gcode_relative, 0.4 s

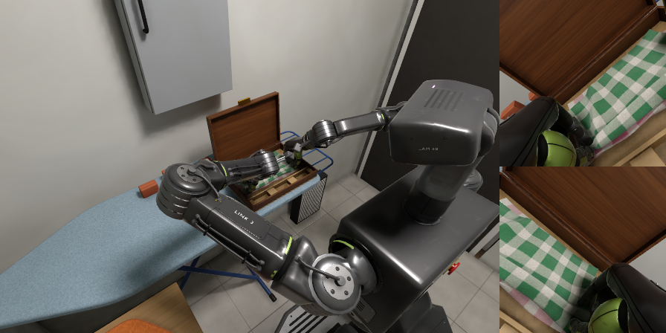R 504 -128 910, 0 1 -100, 100 8 0, 7, tips 15 31 124, 16 64 126, 6 43 74, -10 40 67, -21 39 59. L 489 80 912, 1 1 -100, -100 4 -1, 0, tips 15 -40 125, 20 -52 126, 6 -45 63, -10 -43 56, -22 -42 51. Base. Camera -69 456 1626, 61 -41 -67, -57 -82 -1

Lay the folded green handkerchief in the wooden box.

T1 G91 G1 X-5.7 Y-0.4 Z1.0 A0.0 B0.0 C0.0 S0.0
T1 M100 (thumb) 0.3 5.7 0.1
T1 M100 (index) 1.0 -8.5 0.3
